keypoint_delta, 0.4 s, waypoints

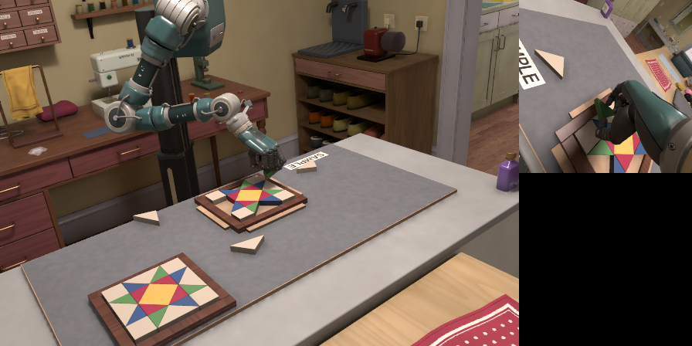R -30 598 1282, 0 100 0, 90 0 -43, 15, tips 17 26 106, 17 67 108, 6 43 69, -10 41 62, -22 40 56. Base. Camera 664, -4 42 90, 100 9 0

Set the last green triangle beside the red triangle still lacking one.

R450501465511500511486501493t500501499i500497499m500500501r500500501l500500500
